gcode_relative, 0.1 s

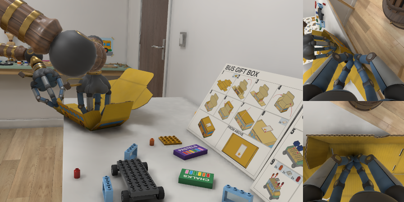R 611 -73 21, 3 0 -100, 61 79 2, 6, tips 0 -12 179, 13 0 179, 0 13 179, -13 0 179. L 514 141 46, 14 -76 -63, -91 15 -38, 7, tips 0 15 179, 15 0 179, -1 -12 178, -15 0 179. Base. Camera 190 -1131 371, 53 82 -23, 84 -53 6

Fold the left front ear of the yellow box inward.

T1 G91 G1 X0.0 Y0.0 Z0.0 A0.0 B0.0 C0.0 S5.9
T2 G91 G1 X13.3 Y-13.1 Z2.8 A1.0 B-0.5 C-2.3 S10.1
